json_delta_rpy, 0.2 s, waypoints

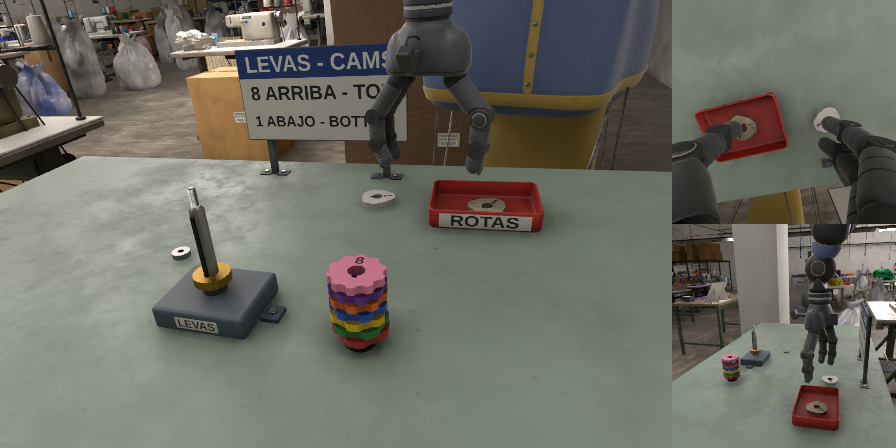R 564 23 93, 0 1 -100, 4 -100 -1, 104, tips 0 -67 177, 15 59 178, -15 59 178. Camera 1140 293 315, -70 -54 -46, -58 81 -8

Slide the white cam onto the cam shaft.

{"arm": {"position": {"x": 7.9, "y": -28.4, "z": 0.0}, "rotation": {"roll": -0.5, "pitch": 0.2, "yaw": -10.6}, "grip": 0.63, "thumb": {"thumb_x": 0.0, "thumb_y": 6.9, "thumb_z": 0.0}, "index": {"index_x": 0.0, "index_y": -1.4, "index_z": 0.0}, "middle": {"middle_x": 0.0, "middle_y": -1.3, "middle_z": 0.0}}}
